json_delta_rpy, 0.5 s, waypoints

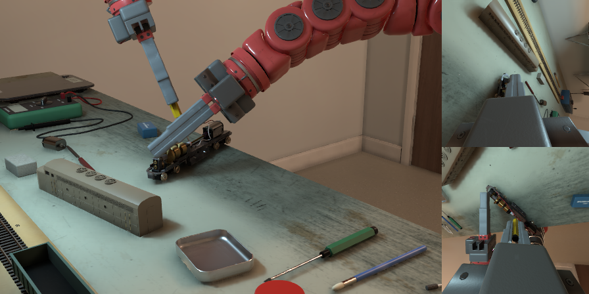R 592 -254 948, -19 35 -92, -47 -85 -22, 10. L 654 -185 899, 79 -22 -57, 44 -45 78, 0. Camera 991 447 1140, -54 -78 -32, -82 58 -3

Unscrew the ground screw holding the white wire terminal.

{"right": {"position": {"x": 0.0, "y": -0.3, "z": -1.3}, "rotation": {"roll": 1.2, "pitch": -1.9, "yaw": 5.0}, "grip": 0.01}, "left": {"position": {"x": -0.4, "y": 0.3, "z": -1.8}, "rotation": {"roll": -0.3, "pitch": 0.7, "yaw": 0.4}}}
